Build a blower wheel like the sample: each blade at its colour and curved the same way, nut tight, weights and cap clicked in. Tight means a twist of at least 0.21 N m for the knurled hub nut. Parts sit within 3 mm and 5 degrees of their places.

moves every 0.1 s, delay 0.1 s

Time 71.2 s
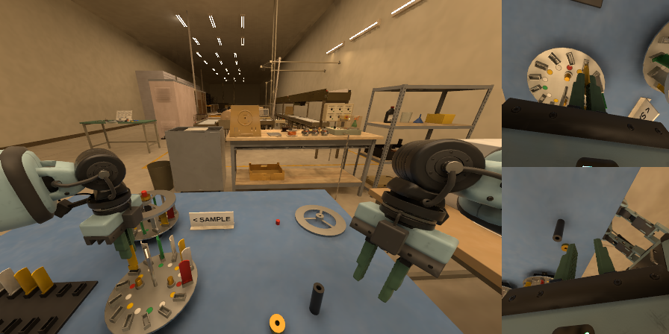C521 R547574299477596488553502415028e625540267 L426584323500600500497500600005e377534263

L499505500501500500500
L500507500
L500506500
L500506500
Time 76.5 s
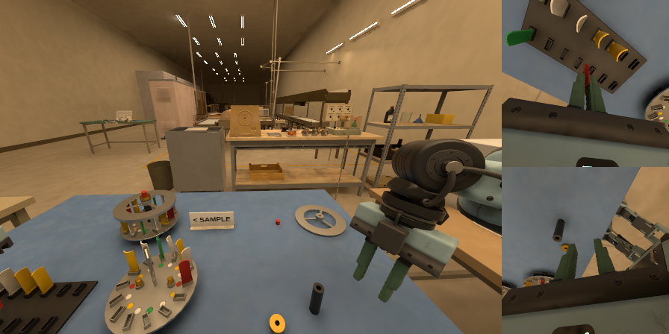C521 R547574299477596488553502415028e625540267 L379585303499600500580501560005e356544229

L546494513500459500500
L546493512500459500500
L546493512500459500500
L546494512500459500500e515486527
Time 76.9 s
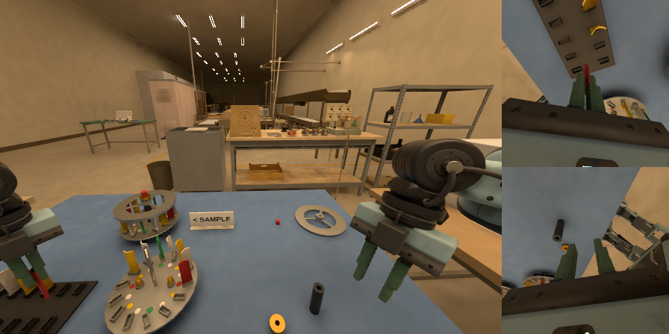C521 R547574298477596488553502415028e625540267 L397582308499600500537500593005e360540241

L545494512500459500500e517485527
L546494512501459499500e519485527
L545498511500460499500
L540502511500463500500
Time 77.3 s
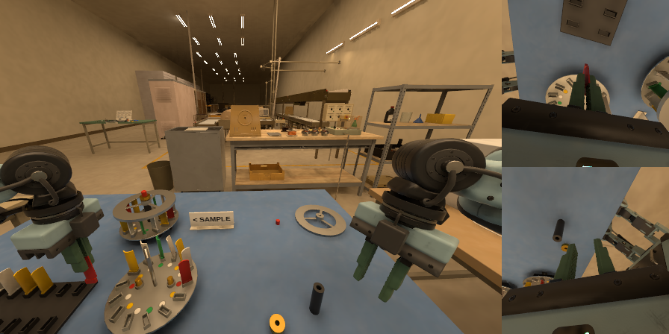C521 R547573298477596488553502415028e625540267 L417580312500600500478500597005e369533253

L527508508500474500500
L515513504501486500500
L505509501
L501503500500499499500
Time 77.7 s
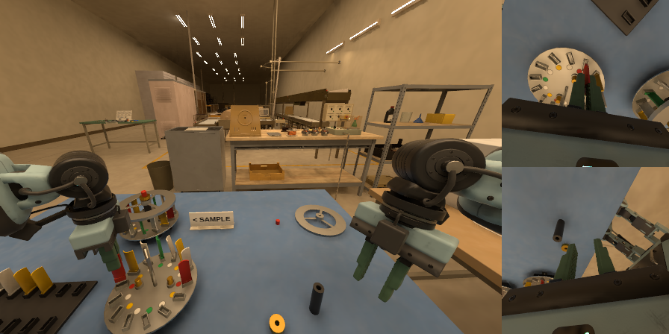C521 R547574298477596488553502415028e625540267 L425584315499600500454500589005e373533258

hold
hold
L499502500501500500500
L498505499501499500500
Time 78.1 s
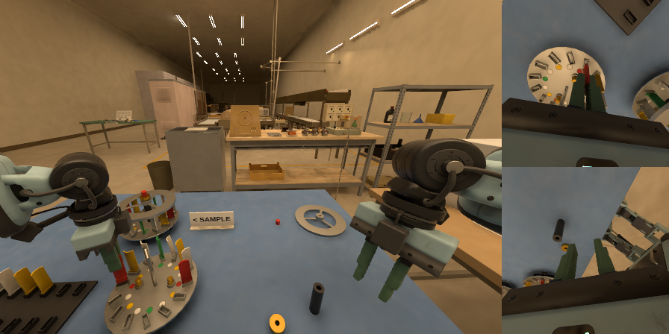C521 R547574298477596488553502415028e625540267 L425584315500600500454500589005e372534258

L498507499
L499507500
L500507500
L500507501
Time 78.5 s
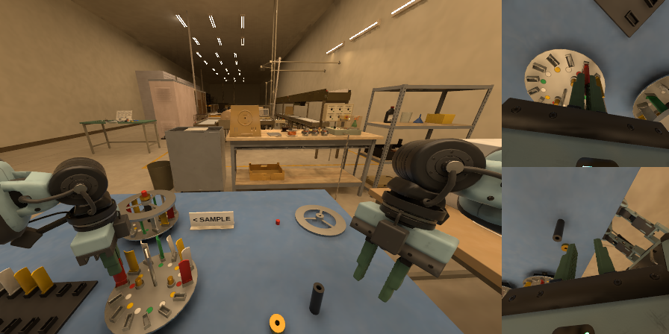C521 R547574298477596488553502415028e625540267 L424587314500600501453500588005e371535257

L500504501
hold
L500501500
hold
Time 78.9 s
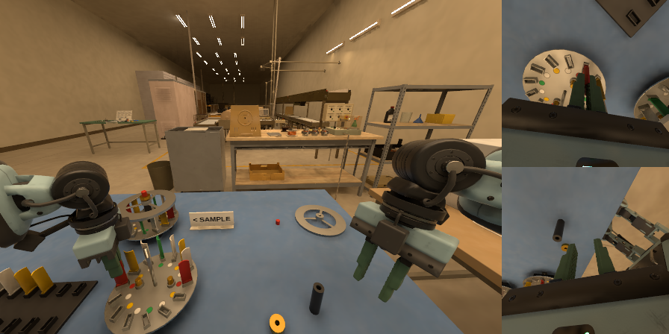C521 R547574298477596488553502415028e625540267 L424588314500600501453500588005e371535258

hold
hold
hold
L500501500500500500515
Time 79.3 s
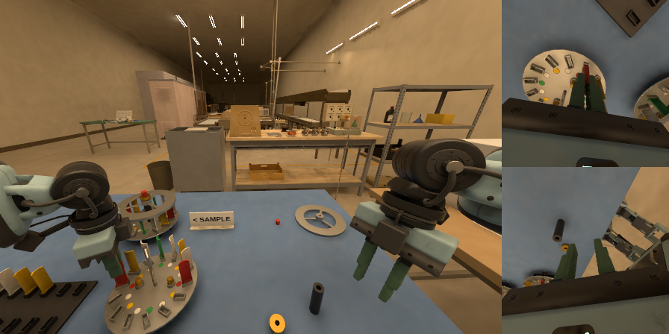C521 R547574298477596488553502415028e625540267 L424588314500600501453500588005e371535258

L500501500500500500509
hold
hold
L500496500
L500486500
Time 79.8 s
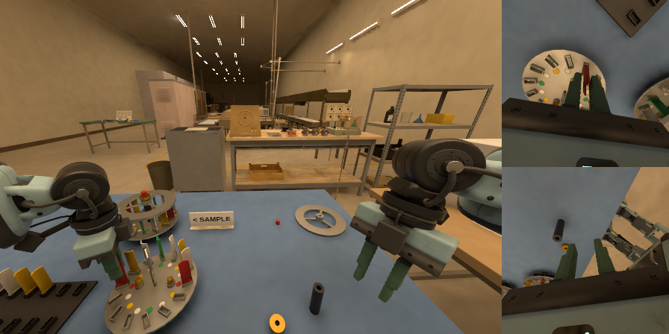C521 R547574298477596488553502415028e625540267 L424588314500600501453500588014e371535258

L496476500500504500500
L483474500500515500500
L469479500500527500508
L458490500500537500500e487503483
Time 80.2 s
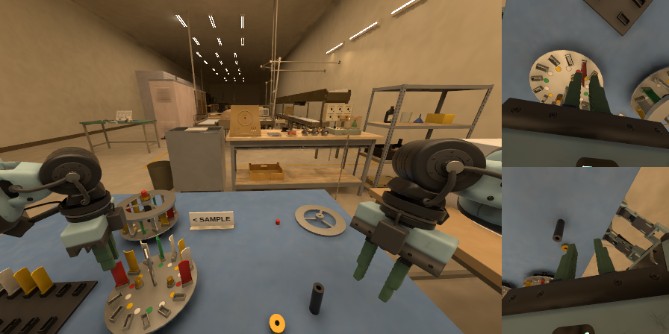C521 R547574298477596488553502415028e625540267 L419579314500600501467499594014e369534254

L453499500500541500500e486505481
L451503500500543500500
L451503500500544500500
L452503500500543500500
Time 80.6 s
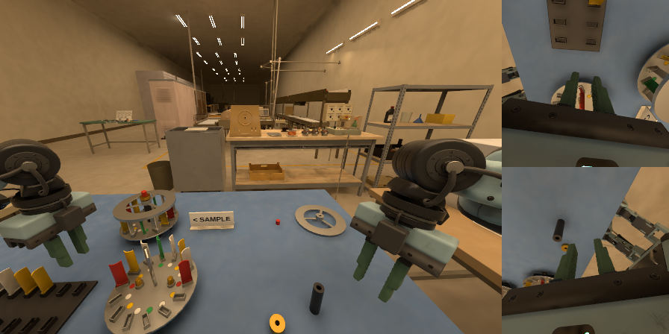C521 R547574298477596488553502415028e625540267 L399578315501600501528499596022e363537246

L453503500500542501500
L454504500500542501500
L454503500500542500500
L453504500500541500500e496502492
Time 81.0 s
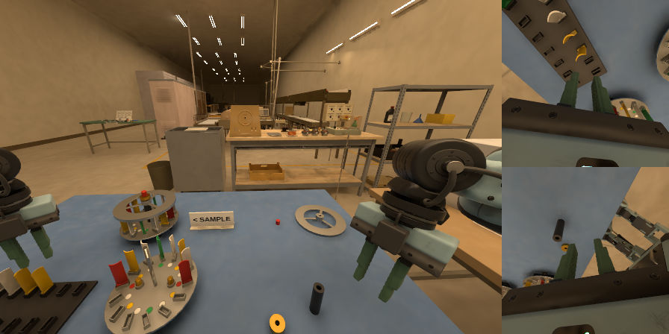C521 R547574298477596488553502415028e625540267 L379579315501600500579500562022e360541241

L453507500500542500500
L462510501500535501500
L475515500500523501500
L488513500500512500500
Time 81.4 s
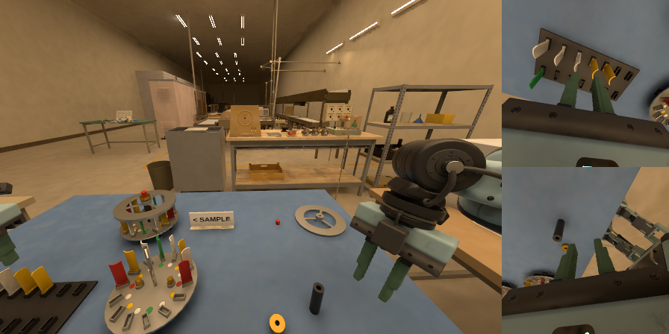C521 R547574298477596488553502415028e625540267 L360584315500600499600500509022e359542239

L495506500
hold
hold
L501508501501500501500
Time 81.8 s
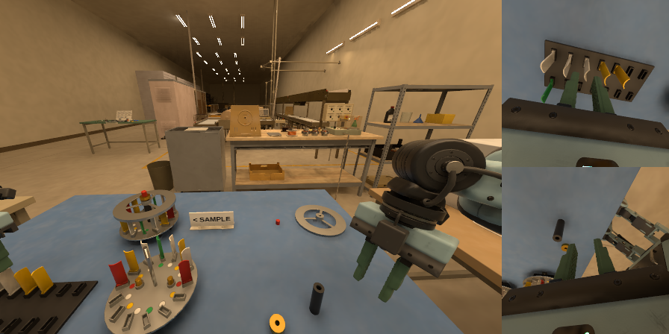C521 R547574298477596488553502415028e625540267 L359586315500600500600500505022e359543239

L501516501502500501500
L500520500
L500518500
L500513500
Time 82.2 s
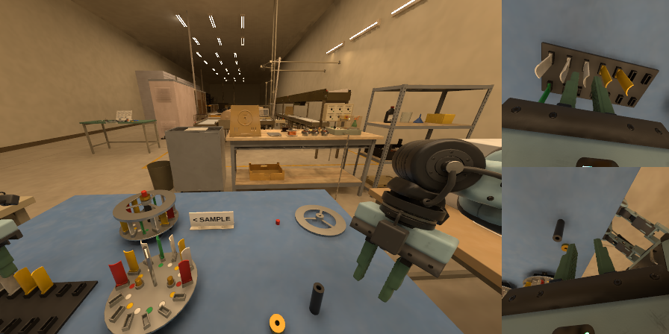C521 R547574298477596488553502415028e625540267 L359592315499600501600501505022e358545238

L500507500500500500478
L500503500
hold
hold
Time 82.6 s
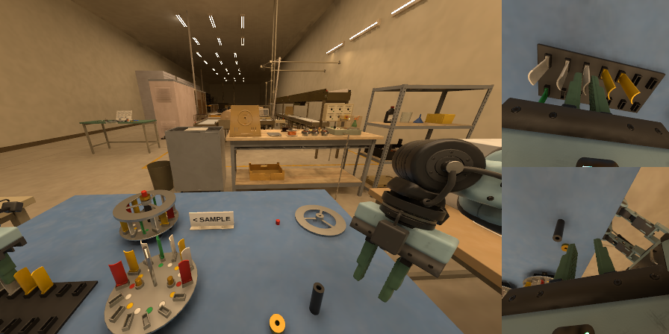C521 R547574298477596488553502415028e625540267 L359595315499600501600500505005e358546238

L500499500
L500494500
L500487500
L501477500
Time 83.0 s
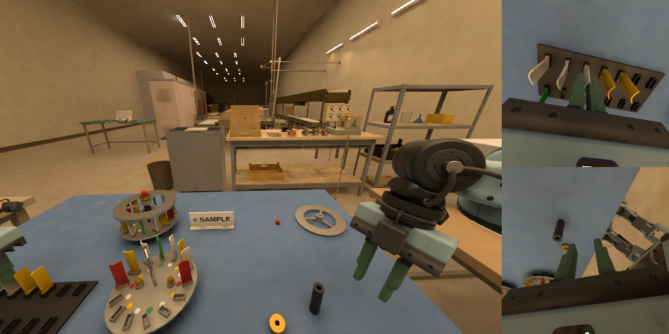C521 R547574298477596488553502415028e625540267 L359592315500600501600500505005e358545238

L502468500500502500500
L508460500500512500500e504484505
L514459499500523499500
L521471498500533499500
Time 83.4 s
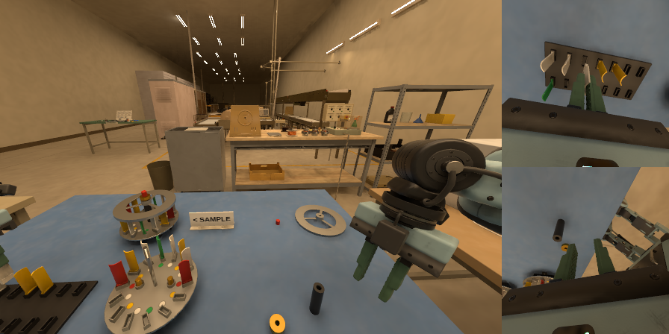C521 R547574298477596488553502415028e625540267 L361578315500600502600501493005e360540239

L525487497499539500500
L526495497499542500500
L526497497499543499500
L526497497500543499500
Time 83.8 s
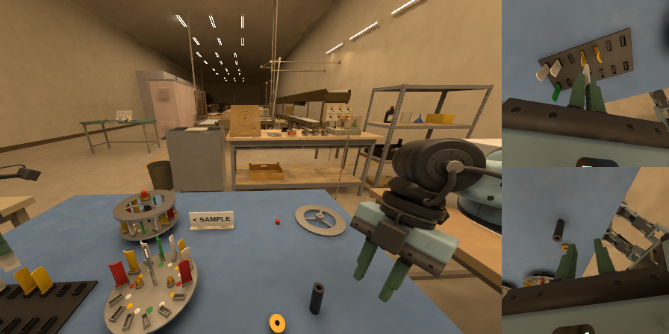C521 R547573298477596488553502415028e625540267 L372572314500600501579500438005e360539240

L527497496500542500500e501498501
L527497496500542500500e502495502
L526497497500543499500
L526497497500543499500
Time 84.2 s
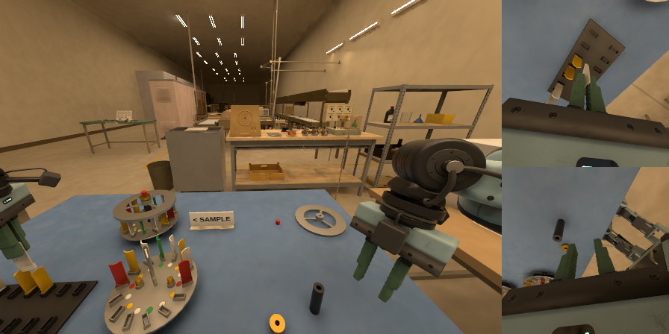C521 R547573298477596488553502415028e625540267 L385571312500600501517500402005e361538241

L526498497500542500500
L526497497500543500500
L526497497499543499500e505496508
L526497497499542499500e505496508
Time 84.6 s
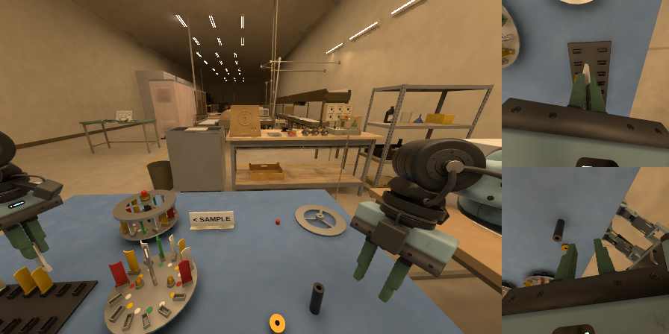C521 R547573298477596488553502415028e625540267 L395570311500600500462500408005e363537244

L526497497500542500500e505496508
L527497497500543500500e506496509
L527497497500543499500
L526497497500543499500
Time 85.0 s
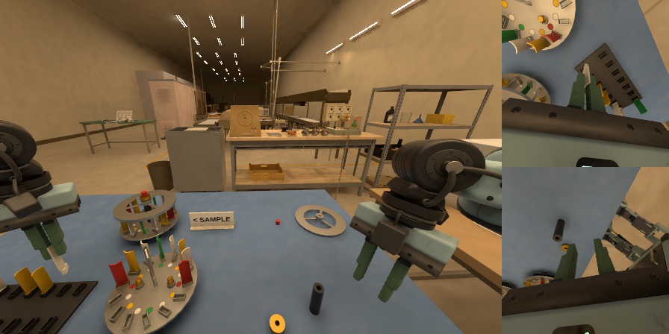C521 R547574298477596488553502415028e625540267 L406569309500600500414500449005e365536249

L526496497500543500500
L526497497500543500500
L526498497500542500500e508497511
L526504497500541499500e508499511
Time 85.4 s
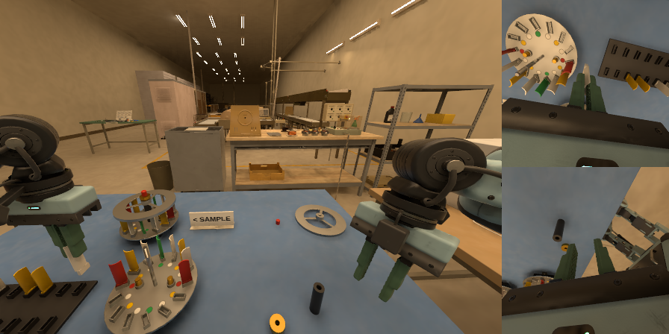C521 R547573298477596488553502415028e625539267 L418567308500600500401500512005e369535254

L524513497500539499500e506502509
L516527498500528500500
L509536499500515500500
L503533499500506500500
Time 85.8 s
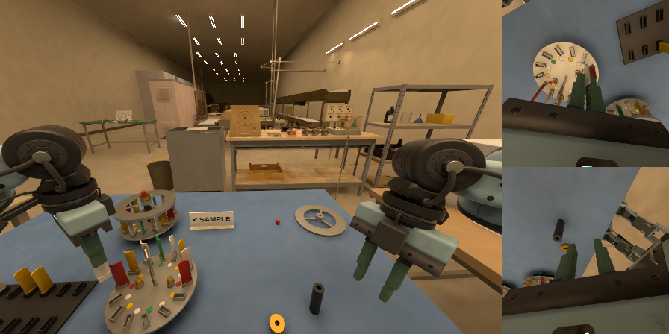C521 R547574298477596488553502415028e625540267 L427578307500600500419500558005e370539257

L500523500
L500512500
hold
hold
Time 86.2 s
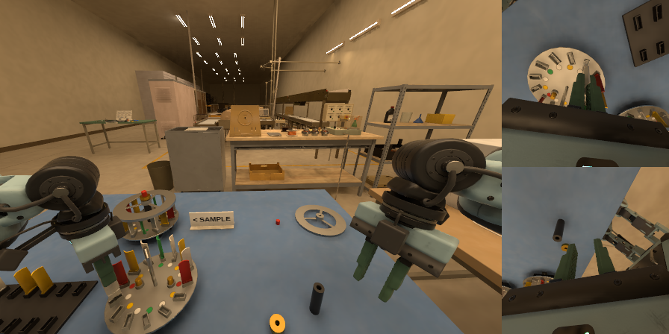C521 R547574298477596488553502415028e625540267 L427584307500600500420500559005e369542257

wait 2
L499503500500499500500
L498506500500498500500
L499507500500498500500
L500506500
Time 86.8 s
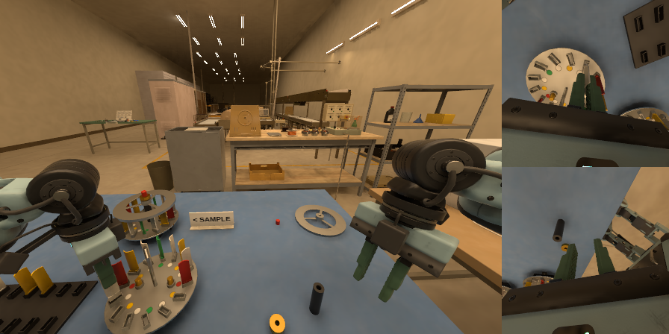C521 R547574298477596488553502415028e625540267 L426586307500600500418500558005e369542256

L500506500
L500507500
hold
hold
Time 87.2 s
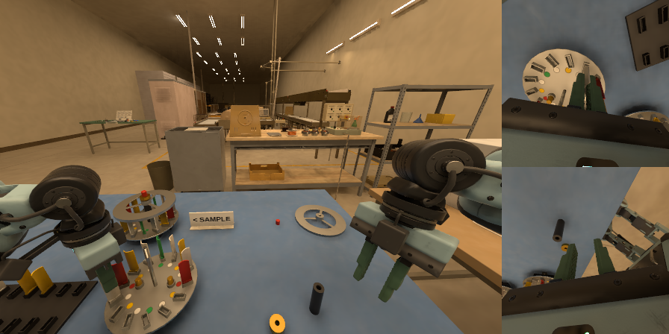C521 R547574298477596488553502415028e625540267 L426588307500600500418500557005e369543256

hold
hold
hold
L500501500500500500515
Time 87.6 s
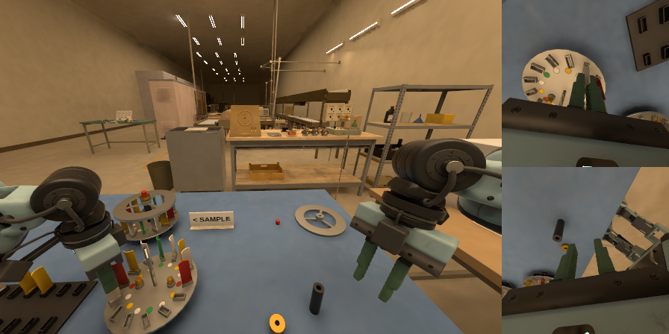C521 R547574298477596488553502415028e625540267 L426588307500600500418500557005e369543256

L500501500500500500509
hold
hold
L500498500
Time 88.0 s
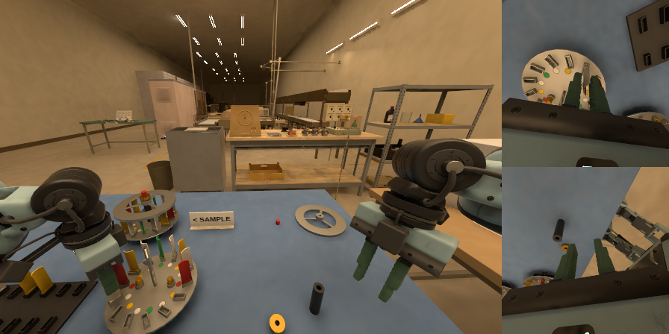C521 R547574298477596488553502415028e625540267 L426588306500600500418500557014e369544256

L500489500
L499479501500498500500
L495474501500489500500
L490475502500478501508e499488496
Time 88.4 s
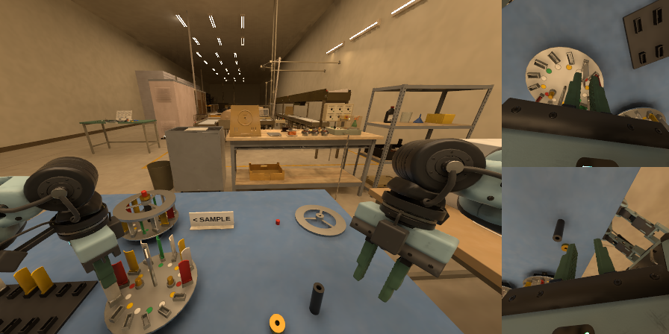C521 R547574298477596488553502415028e625540267 L425581307500600500414500552014e369541256

L485485503500468500500e497490493
L482496504500461500500e495497492
L481501503500457500500e494500491
L481501503500458501500e494499491
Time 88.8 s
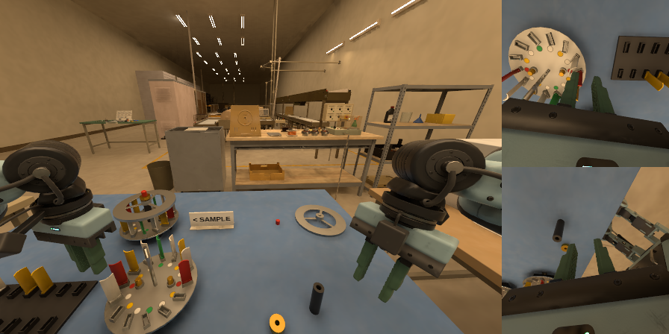C521 R547573298477596488553502415028e625540267 L418577308500600500400500499022e367538253

L481501503500458501500
L481501504500458500500
L480502504500457500500
L481502504500458501500
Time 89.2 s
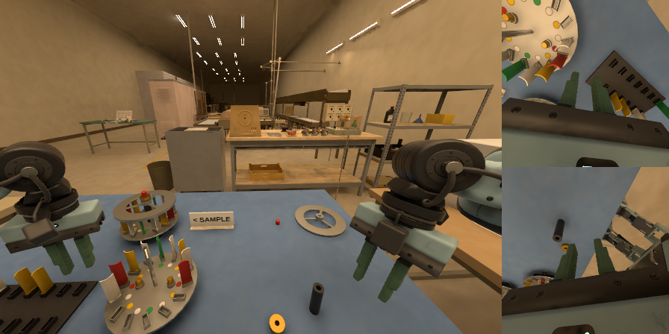C521 R547574299477596488553502415028e625540267 L409578310500600499426499433022e365539250

L481502504500457501500e495499491
L481502503501458500500
L481501503501458500500
L481501503500457501500
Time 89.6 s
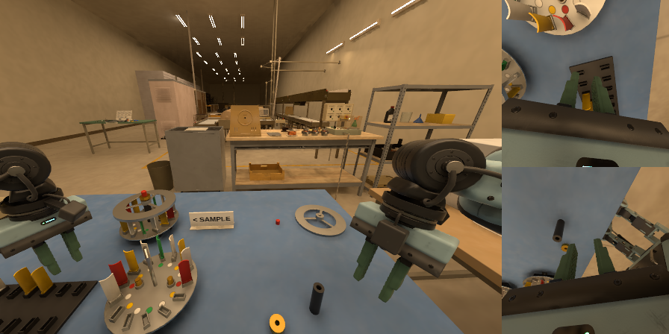C521 R547573298477596488553502415028e625540267 L402578311500600500473500404022e363540246

L481502504500457501500
L481502504500458500500e497499494
L481502504500458500500e497497493
L481501503500457501500
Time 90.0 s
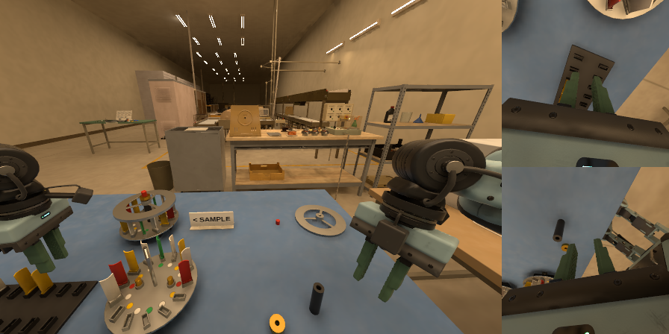C521 R547574299477596488553502415028e625540267 L393579313501600500536500407022e362540244

L481501503500458501500
L480502504500457501500
L481502504500458501500
L481502503501458501500
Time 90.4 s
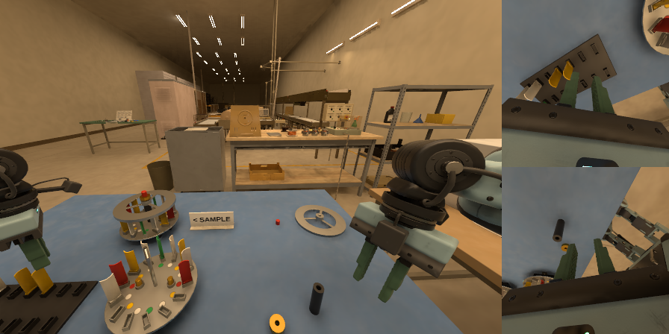C521 R547574299477596488553502415028e625540267 L385580315500600499585500447022e361540243

L481503503501458500500
L482507503500461500500e499500498
L487512502500472501500
L493514502500484501500
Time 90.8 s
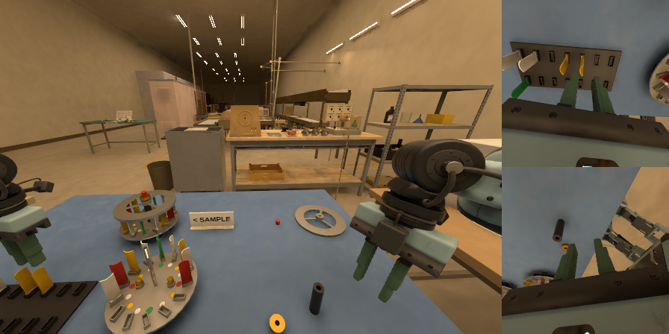C521 R547574298477596488553502415028e625540267 L378583316500600500600500499022e361541242

L498510501500493500500
hold
hold
hold
L500508499
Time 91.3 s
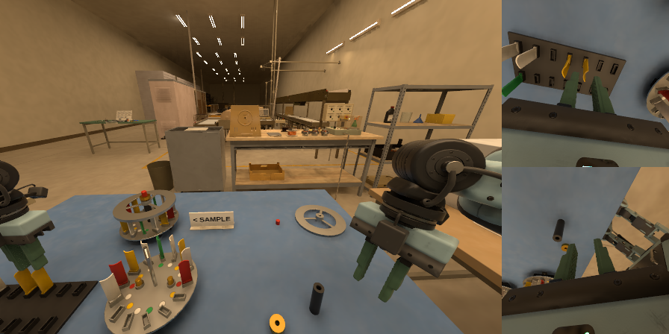C521 R547574299477596488553502415028e625540267 L377585316500600500600500505022e360542242

L499516499501501500500
L499520500
L499519500
L500514500
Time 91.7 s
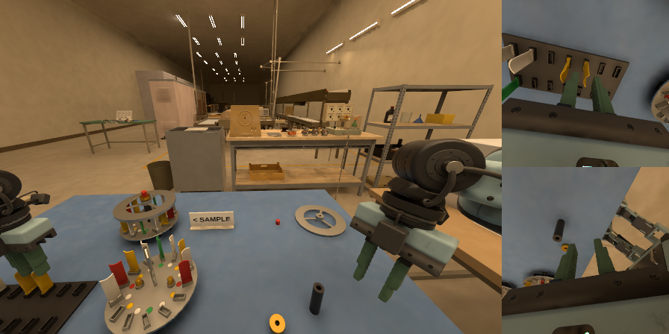C521 R547574299477596488553502415028e625540267 L377592316500600501600500505022e360545241

L500507500500500500478
L500503500
hold
L500500500
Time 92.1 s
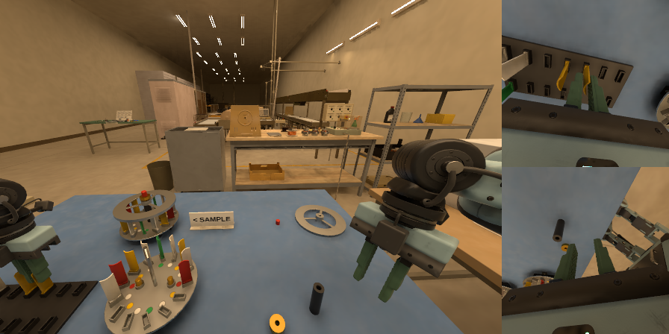C521 R547574299477596488553502415028e625540267 L377595316500600501600500505005e360545241

L500499500
L500494500
L501487500501501500500
L506480498500509500500
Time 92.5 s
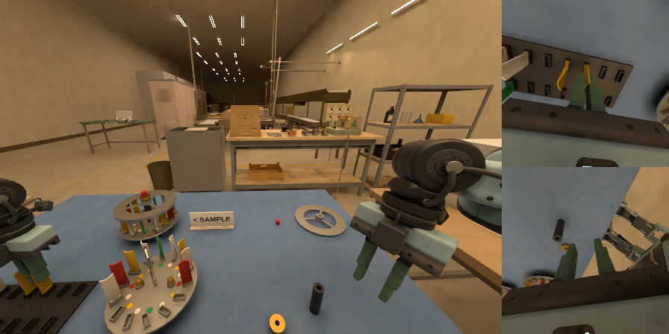C521 R547574298477596488553502415028e625540267 L377593316500600501600500504005e360545240

L512477497500519500500
L518479496500531500500e502492502
L522484494500539500500e502492502
L524487493499543500500e502494502
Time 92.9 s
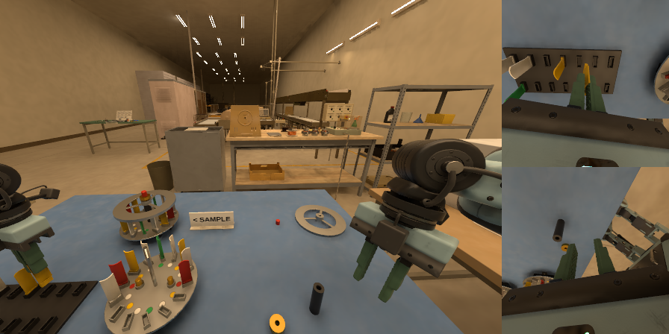C521 R547574298477596488553502415028e625540267 L383584314500600501595501470005e360541241

L526488493499544499500e502497503
L525489494499543499500e503496505
L525490494500543500500e503495505
L525489493500544500500e503494504
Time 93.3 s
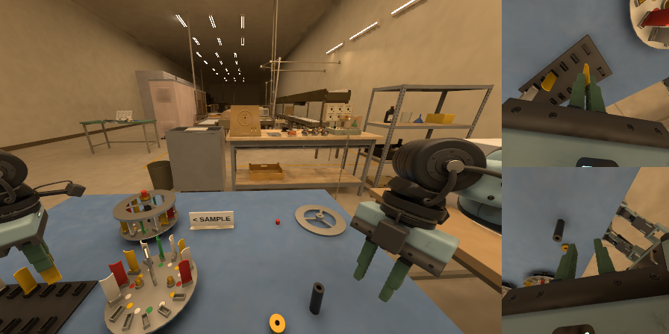C521 R547573298477596488553502415028e625539267 L394579311500600500557500418005e361539243

L524489493499543499500
L524488493499543499500
L525488494500544500500
L525489493500543500500
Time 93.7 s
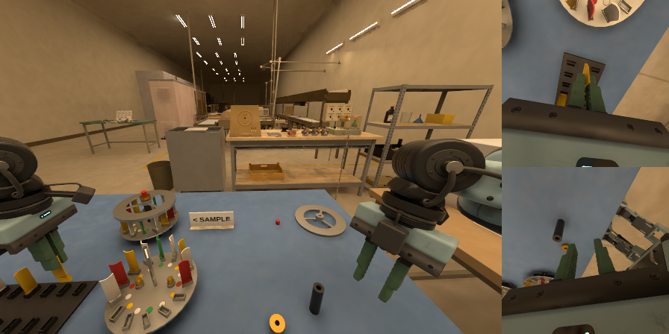C521 R547574298477596488553502415028e625540267 L404574308500600500495500400005e363538246

L525489493500543499500
L524489494500543499500e507493509
L524489493500543500500e508490509
L525488493500543500500
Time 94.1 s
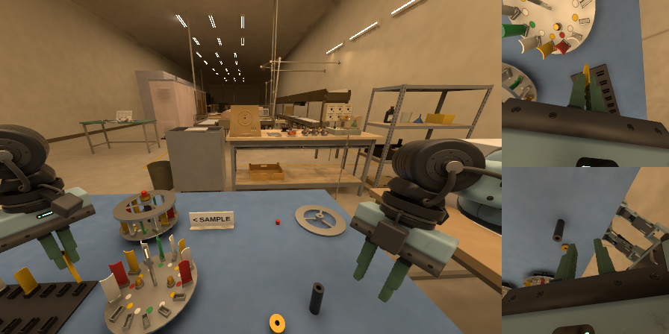C521 R547574298477596488553502415028e625540267 L415570305500600500435500424005e366535250

L525489493499543500500
L524489494499543500500
L524492494500543499500
L522505494500539499500e506502509
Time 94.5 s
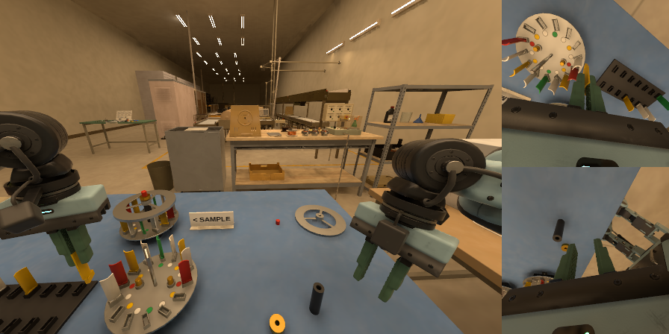C521 R547574298477596488553502415028e625540267 L425565302500600500402499479005e370534255

L518521495500532500500e503505506
L510534497500519500500
L504540499500508500500
L500535500
